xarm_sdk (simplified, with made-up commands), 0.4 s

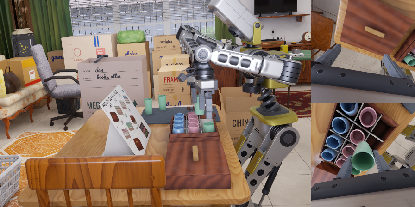R 307 22 949, 0 -1 -100, -82 -57 0, 53. L 377 460 1011, 0 0 -100, -3 -100 0, 110. Base. Camera 642 1634 1354, -7 -97 -25, -99 9 -6
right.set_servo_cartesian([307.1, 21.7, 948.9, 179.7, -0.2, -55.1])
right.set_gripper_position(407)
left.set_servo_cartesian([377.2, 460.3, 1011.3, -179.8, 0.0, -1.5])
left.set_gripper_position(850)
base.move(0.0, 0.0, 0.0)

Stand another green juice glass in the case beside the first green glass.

right.set_servo_cartesian([281.3, 80.6, 946.5, 180.0, 0.1, -55.1])
right.set_gripper_position(343)
left.set_servo_cartesian([377.1, 460.3, 1011.6, -179.9, 0.0, -1.5])
base.move(-0.2, 0.0, 0.0)
